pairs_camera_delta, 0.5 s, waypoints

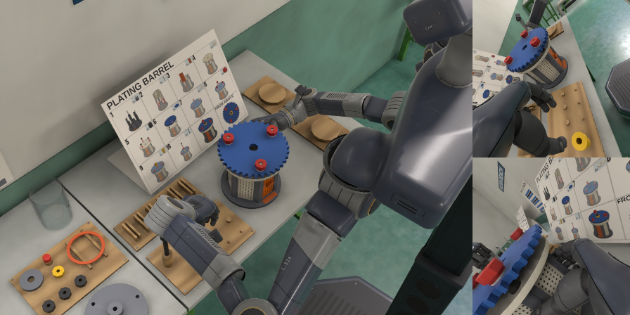R 56 -25 1608, -25 84 -49, -97 -21 14, 86, tips 15 -8 124, 21 93 126, 4 93 126, -13 93 122, -28 91 108. L -80 175 1371, -2 62 79, -48 68 -55, 50, tips 15 -14 125, 24 -79 126, 6 -79 125, -10 -40 66, -21 -39 59. Base. Camera 1331, 2 -62 -78

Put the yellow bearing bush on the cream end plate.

R: position x=+0 y=+0 z=+0 rotation rx=+0.1 ry=+0.1 rz=-0.2 grip=-15 thumb thumb_x=+0 thumb_y=+29 thumb_z=+3 index index_x=+0 index_y=-18 index_z=+0 middle middle_x=+0 middle_y=-7 middle_z=+0 ring ring_x=+0 ring_y=-3 ring_z=+0 little little_x=+0 little_y=+0 little_z=+1 | L: position x=-16 y=+48 z=+31 rotation rx=+0.5 ry=-11.6 rz=-14.7 grip=-1 thumb thumb_x=+0 thumb_y=+0 thumb_z=+0 index index_x=+0 index_y=+0 index_z=+0 middle middle_x=+1 middle_y=+0 middle_z=+0 ring ring_x=+0 ring_y=+0 ring_z=+0 little little_x=+0 little_y=+0 little_z=-1 | base forward=-1 left=+1 turn_left=-0.1
